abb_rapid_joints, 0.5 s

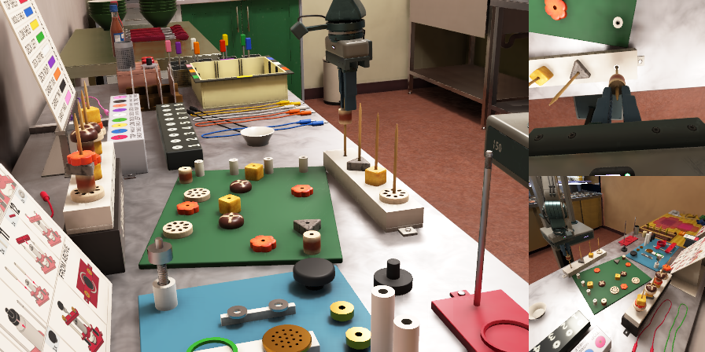R joints 9 19 -12 122 5 42 -31, 437 -138 140, -3 0 -100, 12 -99 -1, 13. Torso joints 489. Base. Camera 690 975 422, -7 -93 -35, -99 10 -5
MoveAbsJ [9.2,18.7,-12.1,121.8,4.9,41.7,-31.2], vmax, fine, tool0;
g_MoveTo 13.1;
Set_torso [489.4];
Set_base [0.0,0.0,0.0];

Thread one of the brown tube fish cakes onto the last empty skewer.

MoveAbsJ [5.3,30.7,-13.6,111.9,-0.3,54.8,-24.6], vmax, fine, tool0;
